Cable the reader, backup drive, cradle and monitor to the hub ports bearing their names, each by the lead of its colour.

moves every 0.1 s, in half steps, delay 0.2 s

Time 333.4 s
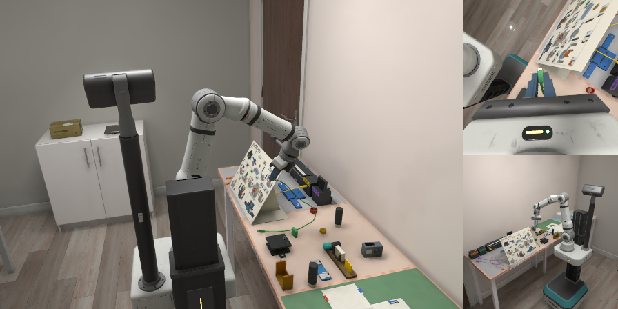C523 R539660569464587533567500575011e479571525

R510398511503520501500
R507398512503520503500
R504398511503520503500
R502398510503520503500
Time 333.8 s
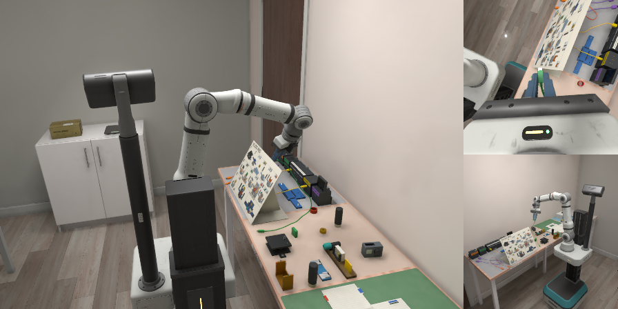C523 R542636572468586540578500563011e472570523

R501398508503520501500
R503402508503520501500
R503404509503522501500
R508410510503522503500
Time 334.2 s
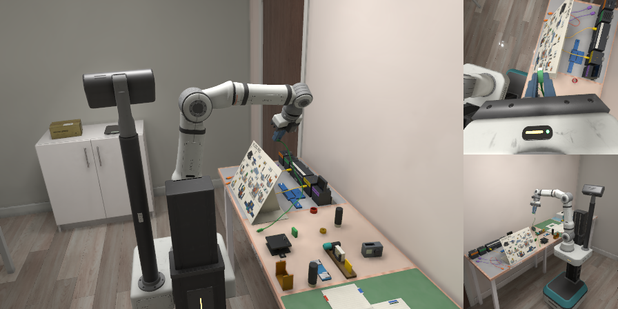C523 R542618573472585545585500552011e469569522

R513416512503520503500
R522426513503520501500
R529432515503520501500
R536440517504520501500
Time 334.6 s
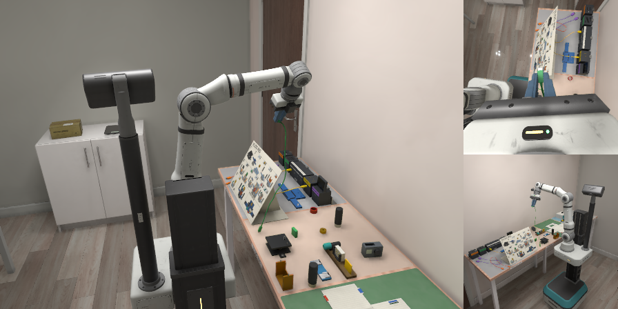C523 R544597576479584551593500538011e470569522

R542446517504518501500
R546454515503518501500
R546460515503518501500
R546468515503516501500
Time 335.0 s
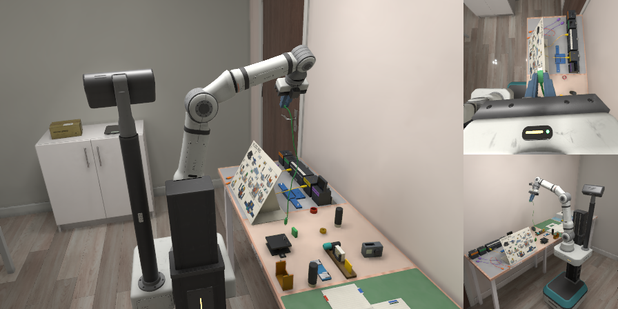C523 R551587578485583554597500526011e475570524

R548476515502514499500
R547484513502512499500
R547490513502512499500
R543494512502510499500
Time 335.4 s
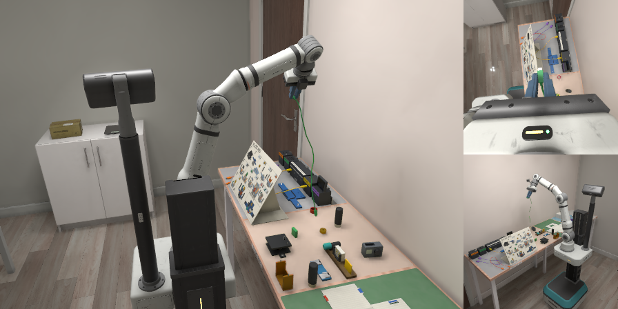C523 R561579581492582557599500514011e487574527

R541498513502508499500
R534500511503506501500
R529500509502506499500
R518500504500504500500
